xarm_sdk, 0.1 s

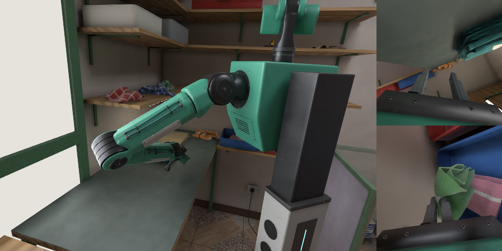R 745 -394 972, 64 -48 -60, -49 35 -80, 9. L 439 235 892, 74 -47 -48, 67 55 50, 46. Base. Camera -585 594 1387, 90 -34 -28, -34 -94 5
right.set_servo_cartesian([745.4, -393.9, 971.9, -126.9, -0.6, -126.2])
right.set_gripper_position(71)
left.set_servo_cartesian([439.0, 235.0, 891.7, 133.7, 46.4, 92.2])
left.set_gripper_position(352)
base.move(0.0, 0.0, 0.0)

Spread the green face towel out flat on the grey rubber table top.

right.set_servo_cartesian([746.5, -392.0, 974.0, -126.3, -0.4, -124.7])
right.set_gripper_position(56)
left.set_servo_cartesian([438.9, 234.9, 891.6, 133.7, 46.4, 92.3])
